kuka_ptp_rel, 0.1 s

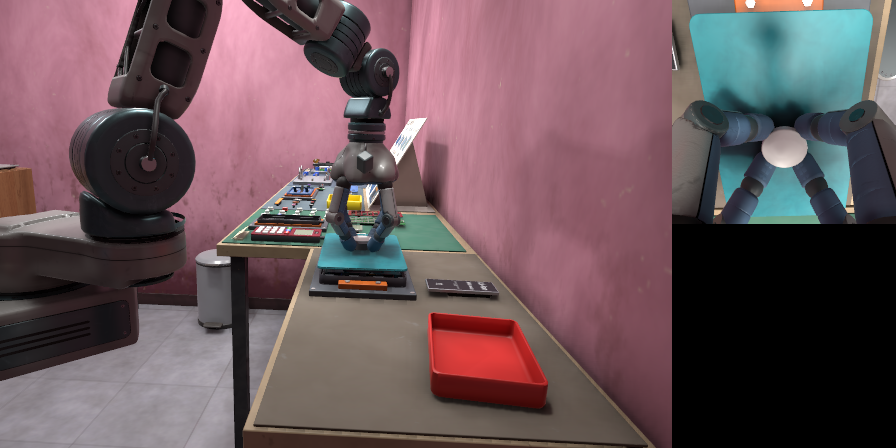R joints 60 -57 12 111 0 57 -94, 492 -165 55, 0 0 -100, 0 100 0, 30, tips 0 -25 156, 26 0 156, 0 23 155, -23 0 155. Torso joints 507. Base. Camera -26 -689 240, 64 74 -21, 76 -65 3

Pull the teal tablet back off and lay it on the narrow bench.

PTP_REL {A1 -0.05, A2 0.10, A3 -0.51, A4 -0.30, A5 0.01, A6 0.80, A7 -0.06}
GRIP(14.8)
